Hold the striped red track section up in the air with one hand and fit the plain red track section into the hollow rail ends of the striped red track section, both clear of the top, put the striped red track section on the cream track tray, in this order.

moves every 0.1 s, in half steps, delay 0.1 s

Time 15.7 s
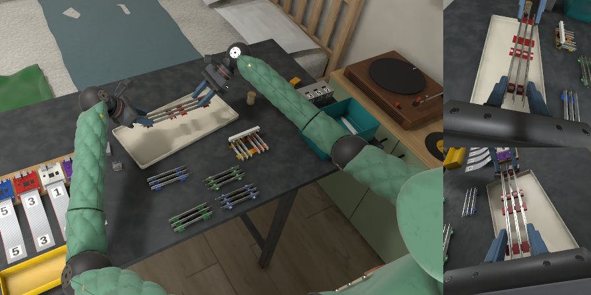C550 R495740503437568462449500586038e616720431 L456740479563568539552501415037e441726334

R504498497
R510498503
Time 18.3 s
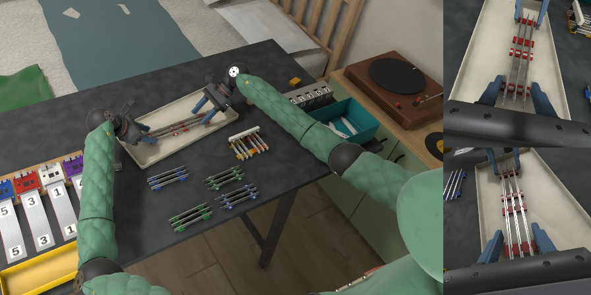C550 R496762503436566461448500586054e615725428 L457762480563567539552500415053e446733334

R503484499 L501484498
R504470497 L501470498
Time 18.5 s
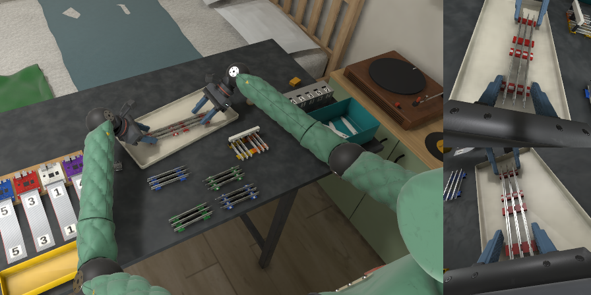C550 R496761504436566461448500586054e615725428 L457761480563567539552500415053e446733334

R508450498 L499448493
R517432498e494482511 L494428485
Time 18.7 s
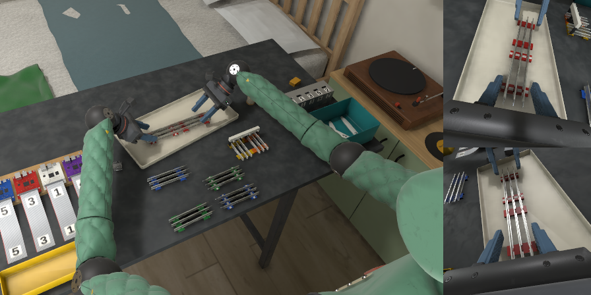C550 R497757503436566461448500586054e616724429 L457757480563567539552500415053e444732333

R537420500 L482420467
R555422500500500500526 L471422450500500500526
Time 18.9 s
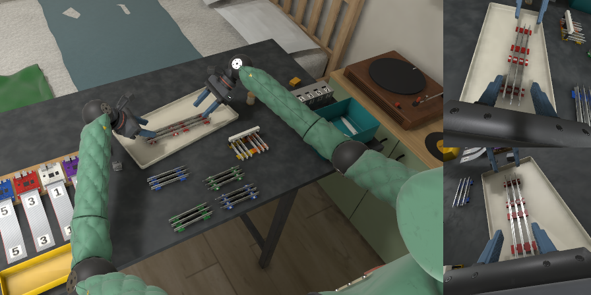C550 R499749503436566461448500586054e619724430 L455748477563567539552501415053e441730331

R563426503 L466430445e473488478
R556434501 L469436449e479490484
